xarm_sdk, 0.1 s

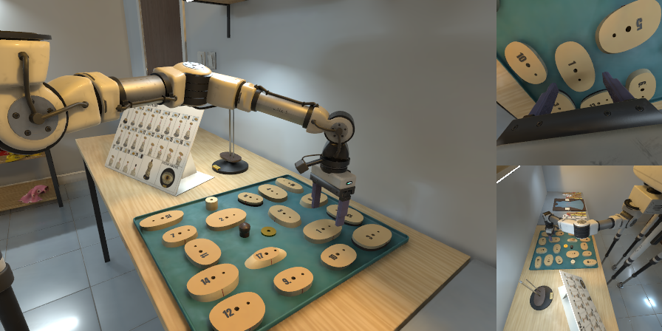R 819 -130 64, 0 0 -100, 17 99 0, 84. Base. Camera 280 -532 447, 54 76 -37, 82 -57 2
arm.set_servo_cartesian([818.7, -130.2, 64.5, 179.9, -0.1, 170.3])
arm.set_gripper_position(649)
base.move(0.0, 0.0, 0.0)

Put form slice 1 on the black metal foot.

arm.set_servo_cartesian([821.0, -132.1, 60.5, 179.9, -0.1, 177.3])
base.move(-0.2, 0.0, 0.0)
